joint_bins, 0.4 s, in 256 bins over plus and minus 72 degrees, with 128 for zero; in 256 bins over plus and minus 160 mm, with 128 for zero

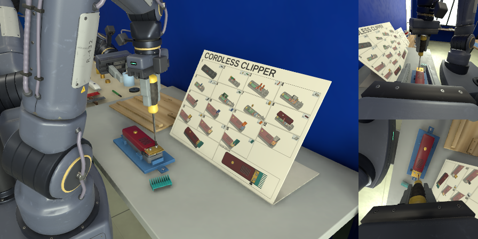R joints -30 15 8 108 -19 70 -67, 342 -58 196, 0 0 -100, 91 40 0, 29. L joints 67 25 61 121 38 60 60, 355 103 215, 0 -97 -26, -100 0 0, 42. Torso joints 532. Base. Camera 17 -665 469, 50 74 -44, 82 -57 -3

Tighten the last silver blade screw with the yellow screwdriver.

139 128 140 128 125 129 46 27 128 128 128 128 128 128 128 96 128 128 128 128
